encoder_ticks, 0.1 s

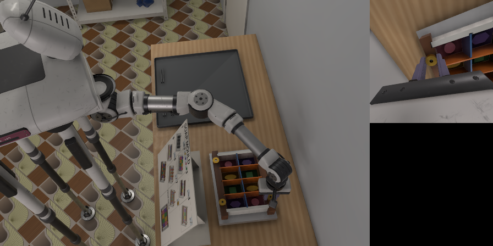R joints 18 91 103 55 81 79 41, 714 -475 81, 0 -2 -100, -92 39 0, 27. Torso joints 683. Base. Camera 297 -845 1336, 16 55 -82, 93 -37 -7
2252,3085,3220,2675,2972,2949,2513,27,683,0,0,2048

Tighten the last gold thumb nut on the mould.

2251,3080,3209,2673,2983,2955,2826,18,683,0,0,2048
